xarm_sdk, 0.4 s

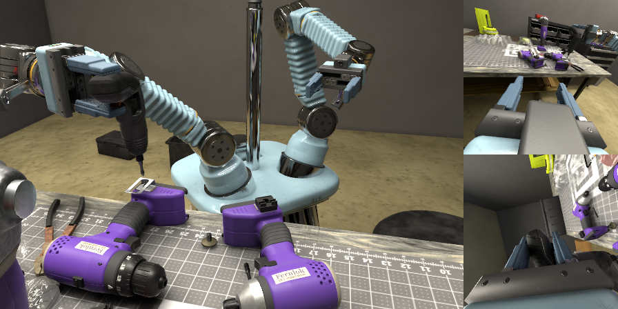R 511 -576 237, 91 42 -3, -4 2 -100, 46. L 431 -110 153, 49 -85 -16, -86 -50 0, 70. Camera 1037 -686 366, -80 45 -40, 49 87 -1
right.set_servo_cartesian([511.0, -576.5, 236.5, -91.5, 1.7, -65.1])
right.set_gripper_position(412)
left.set_servo_cartesian([431.3, -110.4, 152.8, 178.7, -80.8, -58.6])
left.set_gripper_position(636)

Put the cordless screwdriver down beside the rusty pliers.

right.set_servo_cartesian([510.9, -576.4, 237.1, -91.4, 1.9, -65.1])
right.set_gripper_position(324)
left.set_servo_cartesian([431.5, -110.3, 152.7, 178.6, -80.9, -58.6])
